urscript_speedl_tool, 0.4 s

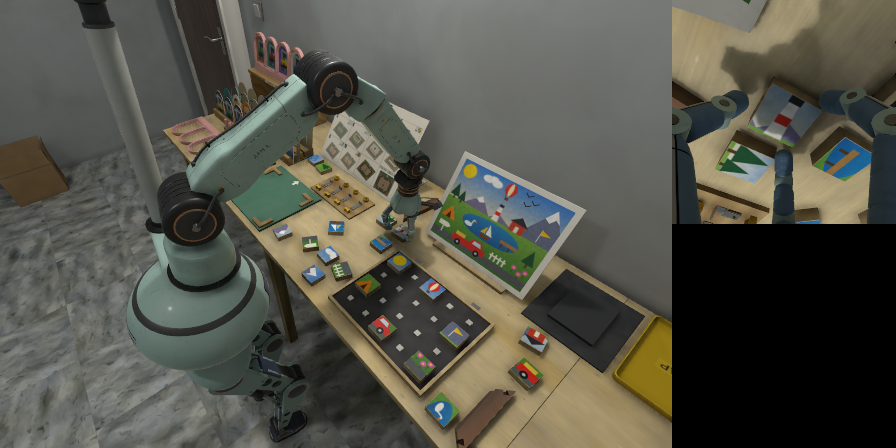R 184 775 793, 0 100 0, -74 0 -67, 66, tips 0 -41 146, 36 21 147, -35 20 146. Base. Camera 805, -2 69 73, 100 4 0

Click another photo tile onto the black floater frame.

speedl(in_tool([0.000, 0.000, 0.000, 0.00, 0.00, 0.00]), a=5)
rq_move(180)
set_thumb([0.000, 0.034, 0.000])
set_index([-0.025, -0.015, 0.000])
set_middle([0.025, -0.015, 0.000])
set_base([0.000, 0.000, 0.000])
